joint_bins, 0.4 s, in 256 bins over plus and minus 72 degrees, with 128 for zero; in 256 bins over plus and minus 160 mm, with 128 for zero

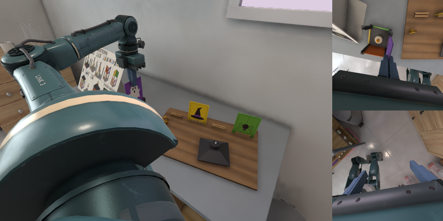R joints 169 83 -131 125 -59 115 -134, 270 -353 1143, 0 0 -100, 0 -100 0, 110. L joints 80 112 -72 85 93 -99 0, 211 671 1021, -1 -1 -100, 44 -90 0, 1. Torso joints 386. Base. Head 64 37. Camera 68 78 1329, 35 72 -60, 90 -44 0

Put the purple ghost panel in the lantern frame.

128 128 128 128 128 128 128 255 127 129 118 130 130 139 128 0 128 128 128 128 128 128
